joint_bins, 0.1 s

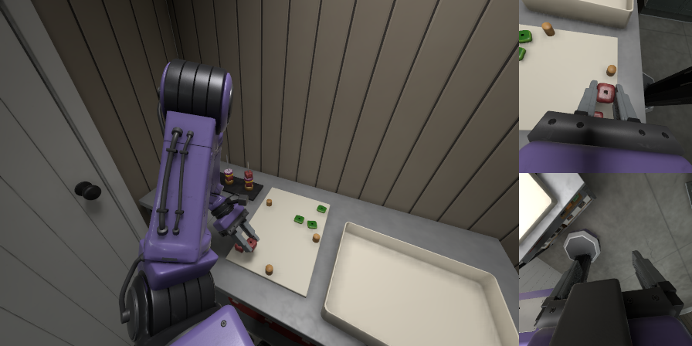R joints 170 75 46 105 42 164 135, 373 -404 356, 0 0 -100, 0 -100 0, 94. L joints 154 19 -56 130 73 -76 34, 288 383 88, 28 -63 -72, -91 -41 0, 31. Torso joints 748. Base. Head 55 36. Camera 100 70 620, 47 66 -59, 82 -58 0

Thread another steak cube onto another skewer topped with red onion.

129 128 127 128 127 128 127 255 128 128 121 116 135 118 144 76 128 128 128 128 128 128
